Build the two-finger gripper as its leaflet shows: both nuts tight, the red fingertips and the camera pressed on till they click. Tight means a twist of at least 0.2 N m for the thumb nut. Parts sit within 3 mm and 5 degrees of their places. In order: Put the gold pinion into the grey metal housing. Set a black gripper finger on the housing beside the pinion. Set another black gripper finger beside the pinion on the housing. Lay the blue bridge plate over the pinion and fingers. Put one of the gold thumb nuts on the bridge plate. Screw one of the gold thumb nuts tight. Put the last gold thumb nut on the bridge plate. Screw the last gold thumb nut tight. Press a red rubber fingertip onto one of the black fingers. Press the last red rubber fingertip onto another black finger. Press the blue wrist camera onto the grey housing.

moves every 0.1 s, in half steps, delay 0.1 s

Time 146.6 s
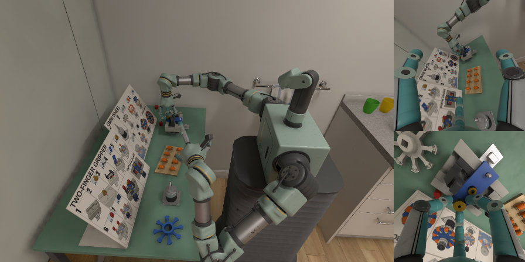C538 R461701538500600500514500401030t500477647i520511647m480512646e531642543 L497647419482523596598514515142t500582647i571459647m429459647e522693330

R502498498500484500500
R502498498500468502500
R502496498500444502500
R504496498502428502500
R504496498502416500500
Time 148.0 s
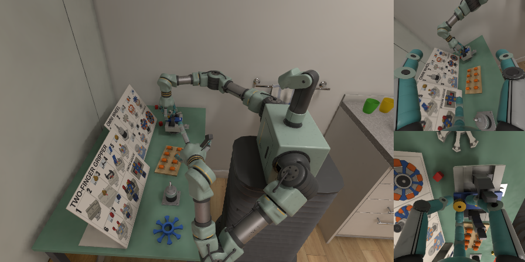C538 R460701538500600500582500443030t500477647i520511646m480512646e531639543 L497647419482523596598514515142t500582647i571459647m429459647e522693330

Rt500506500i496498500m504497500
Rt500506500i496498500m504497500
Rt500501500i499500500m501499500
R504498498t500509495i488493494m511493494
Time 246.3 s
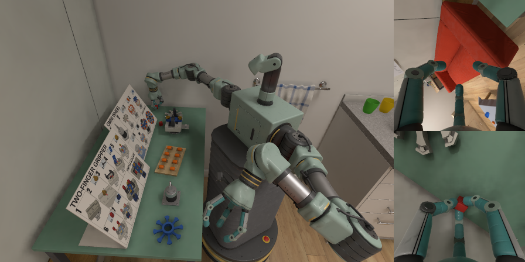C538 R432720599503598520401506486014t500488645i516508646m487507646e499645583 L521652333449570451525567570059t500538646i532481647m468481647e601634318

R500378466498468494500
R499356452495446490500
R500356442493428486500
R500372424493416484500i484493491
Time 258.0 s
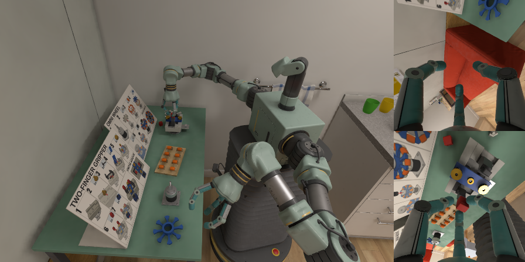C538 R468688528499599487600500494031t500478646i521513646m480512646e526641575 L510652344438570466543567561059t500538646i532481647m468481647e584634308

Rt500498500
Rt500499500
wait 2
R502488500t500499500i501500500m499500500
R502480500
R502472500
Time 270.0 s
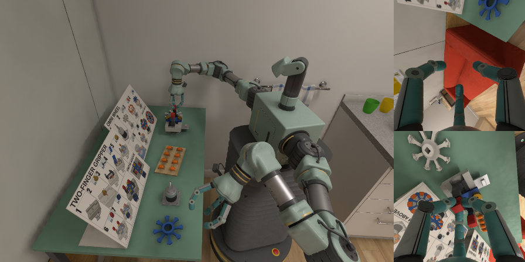C538 R471687547492599490546495412014t500484646i511506645m485508646e539642583 L510652344438570466543567561059t500538646i532481647m468481647e584634308

R502516502500500498500t499514493i495496497m513486491
R502518502
R502520502
hold
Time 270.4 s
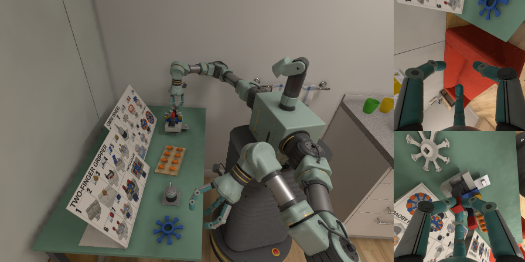C538 R471689547492599490546495411014t500484646i511506645m485508645e539642583 L510652344438570466543567561059t500538646i532481647m468481647e584634308

hold
R504506502
R504502502
R504496502
R504492502
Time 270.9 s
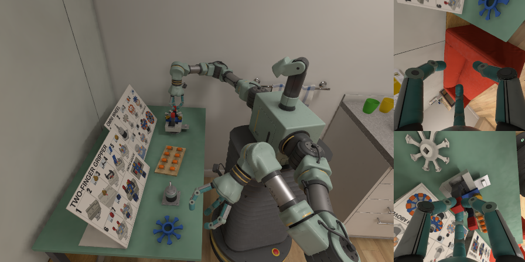C538 R472689547492599490546495411014t500485646i511506645m485508646e539642583 L510652343438570466543567561059t500538646i532481647m468481647e584634309

hold
hold
R502494500
hold
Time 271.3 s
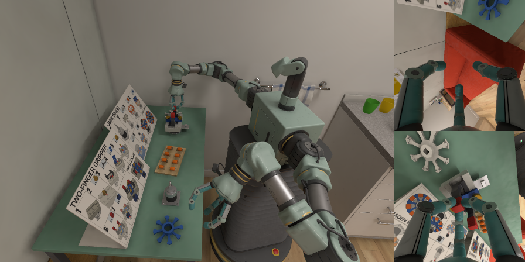C538 R472689547493599490546494411014t500484646i511506645m485508646e538642583 L510652344438570466543567561059t500538646i532481647m468481647e584634309

hold
Rt499512494i496496498m512489492
Rt500505498i498498499m505495497
Rt500499500i501500500m499500500
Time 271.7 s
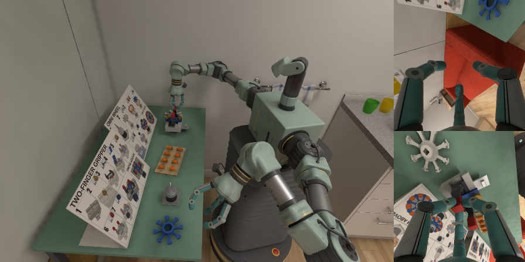C538 R472689547493599490546494411014t500484646i511506645m485508646e538642583 L510652344438570466543567561059t500538646i532481647m468481647e584634308

Rt500498500i501501500m498500500
Rt500497500i503502500m497501500
Rt500496500i504502500m497501500
Rt500494500i507504500m495503500
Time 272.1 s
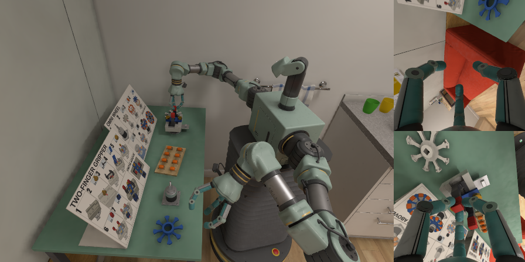C538 R472688548493599490546494411019t500482646i513507646m483510646e538642583 L510652344438570466543567561059t500538646i532481647m468481647e584634308

Ri507504501
Rm498501500
hold
Rt500499500i502501500
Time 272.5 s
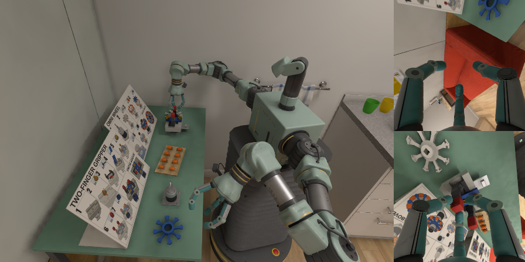C538 R472688548493599490546494411031t500476646i519511646m478512646e538642583 L510652344438570466543567561059t500538646i532481647m468481647e584634308

Ri501501500
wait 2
Rt500504500i496498500m504498500
R502500500
Rt500504500i496498500
Rt500504500i496498500m504498500
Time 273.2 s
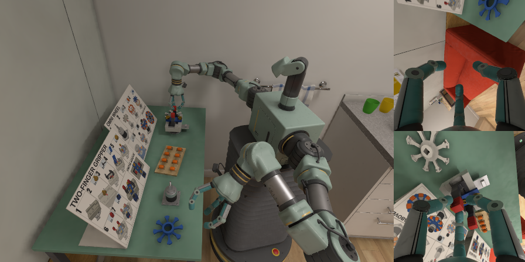C538 R472688547493599490546494411028t500478646i519511646m481511646e538642583 L510652344438570466543567561059t500538646i532481647m468481647e584634308

Rt500504500i496498500m504498500
Rt500504500i496498500m504498500
Rt500504500i496497500m499500500
Rt500499500i496497500m499500500
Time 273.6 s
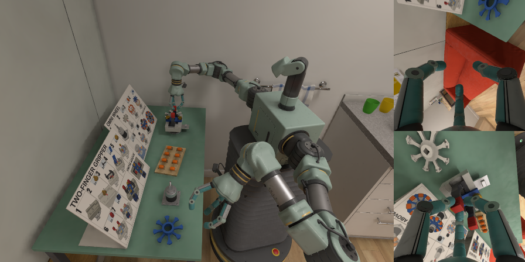C538 R472689547493599490546494411020t500482646i515509646m484510647e538642583 L510652344438570466543567561059t500538646i532481647m468481647e584634308

Ri496497500
Ri496498500
Ri495497500
Rt500505498i495497497m507496497
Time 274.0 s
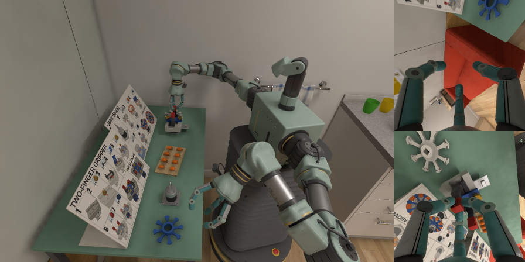C538 R472689548493599490546494411018t500481646i511506647m482510647e538642583 L510652344438570466543567561059t500538646i532481647m468481647e584634308

Rt500510496i489494493m513493494
Rt500513494i485491489m518490490
Rt500507497i490495493m511493494
hold
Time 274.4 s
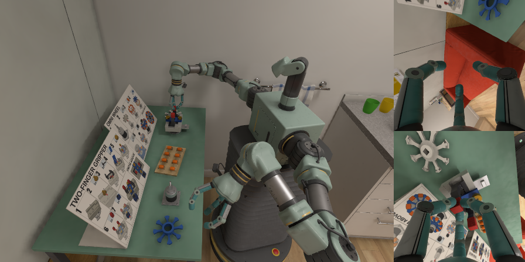C538 R472689547493599490546494411013t500485645i508505646m485510646e538642583 L510652344438570466543567561059t500538646i532481647m468481647e584634308

R502496498i491495494
R502496496
hold
hold
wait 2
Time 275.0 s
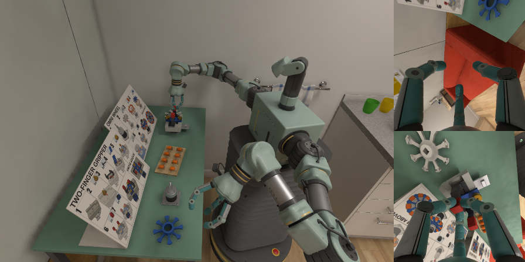C538 R472689547493599490546494411013t500484645i509505645m485509646e538642583 L510652344438570466543567561059t500538646i532481647m468481647e584634309

Rt500507497i490495494m511492494
R504494496t500508497
Ri489495494m512492494
Rt500508496m512492493
R502496498t500509495i488495493m513492493
Rt500511495i487494492m514491492
Rt500511495i486494492
Rm515490491
hold
R502496496
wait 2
Rt500505497i493497496m508495496
Rt500501500i499500500m500500501
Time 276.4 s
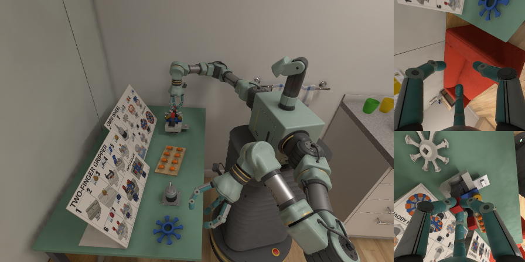C538 R472689547493599490546494411012t500485645i508504646m485509646e538642583 L510652344438570466543567561059t500538646i532481647m468481647e584634309

Rt500499500i501501500m499501500
Rt500498500i502502500m498501500
Rt500497499i503502499m497502499
Rt500493500i510506500m494503500
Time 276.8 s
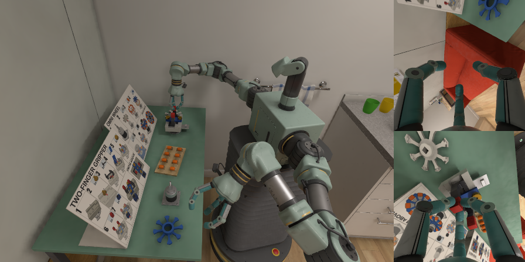C538 R472689547493599490546494411017t500482646i510506646m483510646e538642583 L510652344438570466543567561059t500538646i532481647m468481647e584634308

Rt500491501i510506501m495502500
Rt500494501i509505501m497501500
Rt500499501m499500500
hold
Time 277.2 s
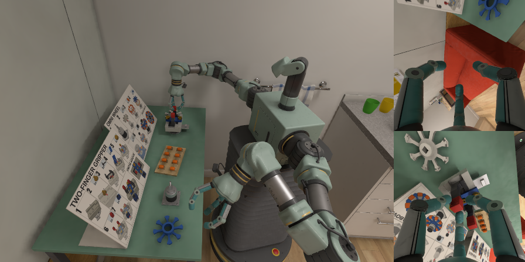C538 R472689547493599490546494411033t500474646i520511646m479513646e538642583 L510652344438570466543567561059t500538646i532481647m468481647e584634308

Ri501501500
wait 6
R502480502t500492500i507504500m493504500
R500460504502502502500t500485500i513507500m487507500
R487424515505516508500i512507500m488507500
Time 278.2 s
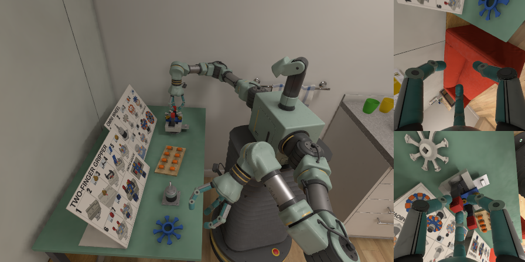C538 R472688547493599490546494411036t500474647i523513646m478513646e538642583 L510652344438570466543567561059t500538646i532481647m468481647e584634308

R472400528507532516500
R459394541510548523500
R455406545510558529500
R453420547511562535500
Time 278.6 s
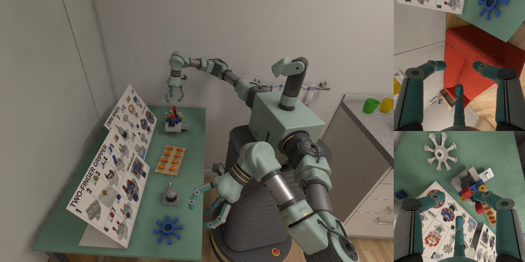C538 R467673551484599495531500405063t500460647i534520646m466520646e537638582 L510652344438570466543567561059t500538646i532481647m468481647e584634308

R453428549507564538500e500482498
R453432549503562540500
R453432547501560542500
R451432548497558544500
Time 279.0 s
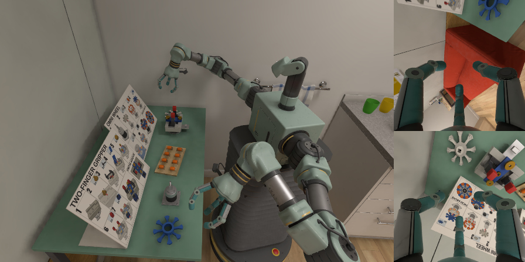C538 R457659561464593510491507401064t500460647i535520646m466520646e537635582 L510652344438570466543567561059t500538646i532481647m468481647e584634308

R449430550495556546500
R453434547493548543500
R459442541494538534500
R470456530496526524500
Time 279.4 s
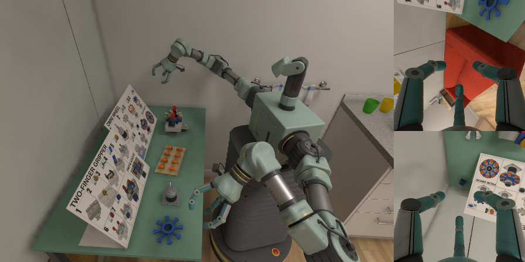C538 R448647570446581523457497410064t500460647i535520646m466520646e536634581 L510652344438570466543567561059t500538646i532481647m468481647e584634308

R480468522497516516500
hold
hold
hold
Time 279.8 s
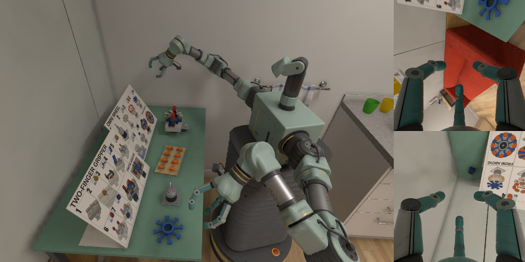C538 R443641575440575529446489416064t500460647i535520646m466520646e534634580 L510652344438570466543567561059t500538646i532481647m468481647e584634308

hold
B499497506
B498492517
B498485531
B497479542
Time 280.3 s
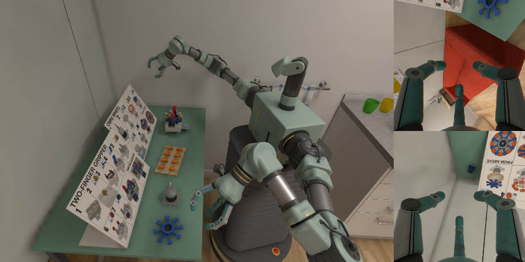C538 R440641573439574528448489415064t500460647i535520646m466520646e532634580 L512652343438571465541567562059t500538646i532481647m468481647e587634309

B496474553
B496469563
B496465571
B495463577
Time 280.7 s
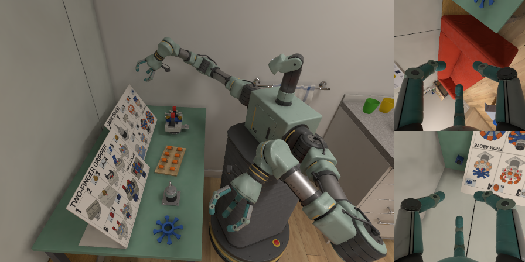C538 R424641558436574519461489409064t500460647i535520646m466520646e513634579 L528652341444570457532567567059t500538646i532481647m468481647e606634319

B495461580
B496460582
B496460582
B495462579
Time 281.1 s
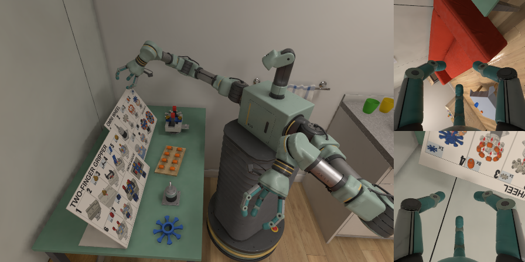C538 R405641535433574506479489403064t500460647i535520646m466520646e485634571 L549652343453570447519567572059t500538646i532481647m468481647e633634338

B495464574
B496467567
B496471559
B497476549
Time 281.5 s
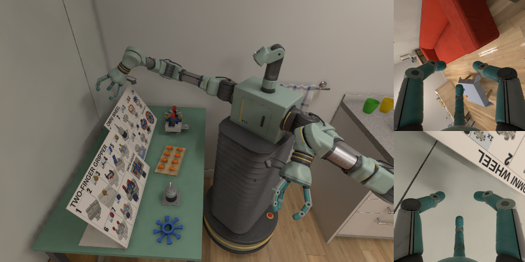C538 R388641502434575490503489401064t500460647i535520646m466520646e460634558 L574652350468570437501567574059t500538646i532481647m468481647e655634362

B497482538
B498488525
B499494512
hold
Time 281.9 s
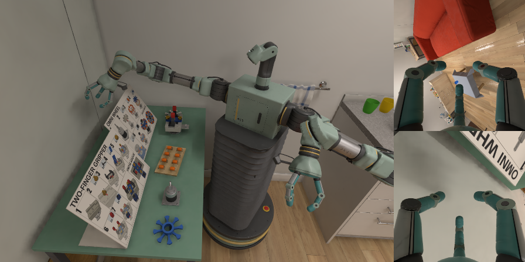C538 R382641485436575482515489402064t500460647i535520646m466520646e448634548 L585652355475570433492567574059t500538646i532481647m468481647e665634377

hold
hold
hold
hold
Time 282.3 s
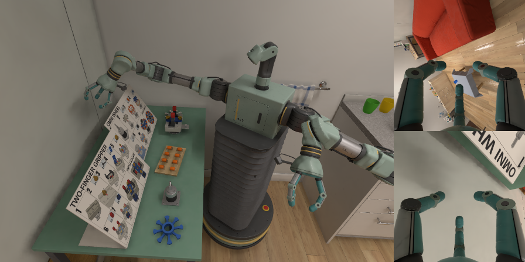C538 R383641484436574482515489402064t500460647i535520646m466520646e448634548 L586652355476571433492567574059t500538646i532481647m468481647e665634377

R499500516
R497504536502500500500
R489510573504502500500
R483514603506502498500
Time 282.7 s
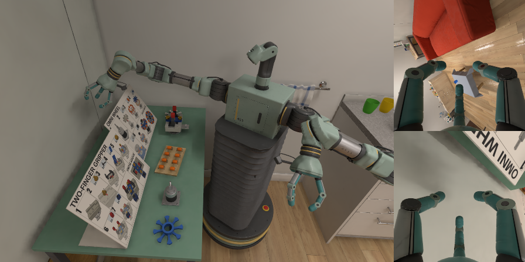C538 R382642486436575482515489402064t500460647i535520646m466520646e448634550 L586652355476570433492567574059t500538646i532481647m468481647e665634377

R477518626508504497500
R475520630510504497500
R475520630512504497500
R475520628512504495500
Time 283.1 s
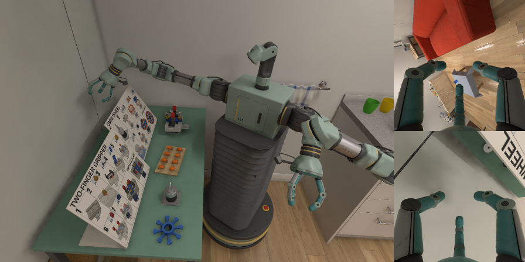C538 R378645507437576487513494401064t500460647i535520646m466520646e453637561 L586652355475570433492567574059t500538646i532481647m468481647e665634377

R475522628512504495500
R477524628512504495500
R477526628512504495500
R479526628510504493500
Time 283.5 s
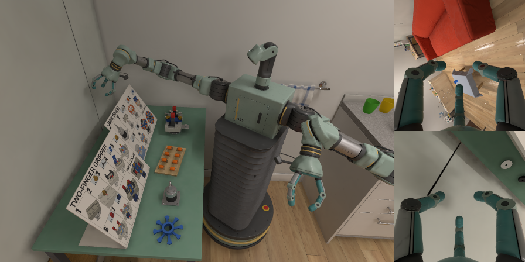C538 R373650530439579494511501401064t500460647i535520646m466520646e457639570 L586652355476570433492567574059t500538646i532481647m468481647e665634377

R483530626506502494500
R487532623503502492500
R490540617501500492500
R494546609499500492500
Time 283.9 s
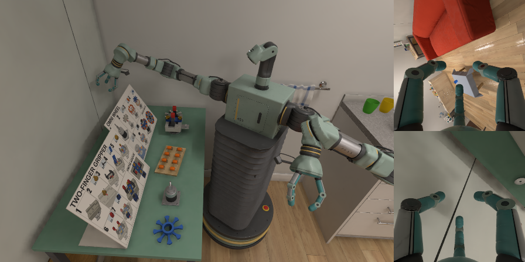C538 R369656553442582498510504401064t500460647i535520646m466520646e461640576 L586652355476570433492567574059t500538646i532481647m468481647e664634377

R501556598495500490500
R508566588493498488500e513514515 Le496500498
R515580571489498487500
R522594555487496485500
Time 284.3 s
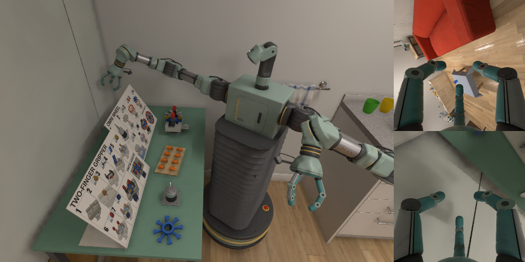C538 R368667571448585496510502401064t500460647i535520646m466520646e464641580 L586652355476570433492567574059t500538646i532481647m468481647e664634377

R529606534485496485500
R535608515485496485500
R534596500485496487500
R529578492487496489500
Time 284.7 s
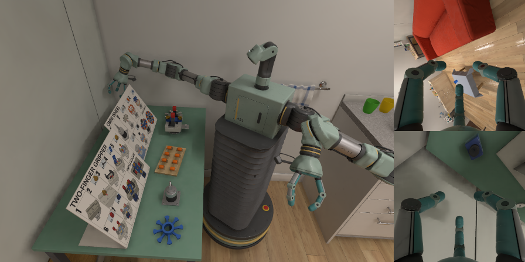C538 R373686579456589487513492401064t500460647i535520646m466520646e468645584 L586652355476570433492567574059t500538646i532481647m468481647e664634377

R521552490491498491500
R516532493494498494500e500512500
R510514495e496512498
hold
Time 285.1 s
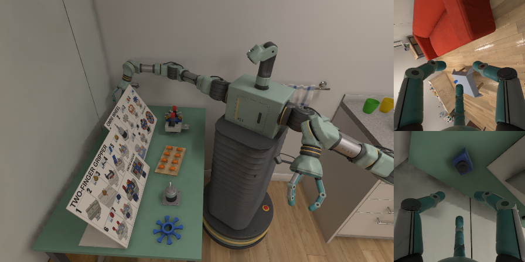C538 R377698577462591481513485402064t500460647i535520646m466520646e469647586 L586652355476570433492567574059t500538646i532481647m468481647e664634377

hold
hold
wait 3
R502494498
hold
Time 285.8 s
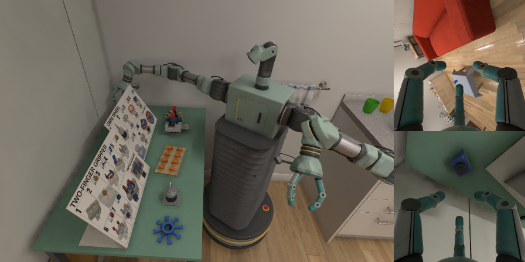C538 R377699577463591480514484402064t500460647i535520646m466520646e470649586 L586652355476570433492567574059t500538646i532481647m468481647e664634377

hold
hold
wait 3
R512498505504500496500
R525500512505502490500
